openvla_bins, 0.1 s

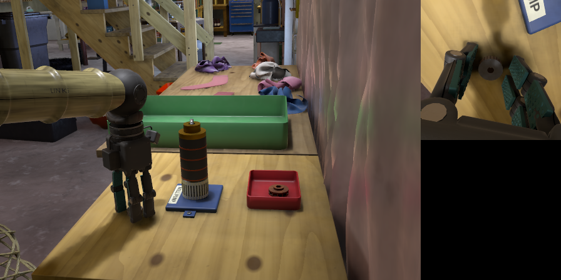R -152 131 852, 3 95 32, 65 23 -73, 46. Base. Camera 418, -4 -94 -33

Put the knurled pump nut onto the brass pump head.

128 128 128 128 128 128 15 128 128 128
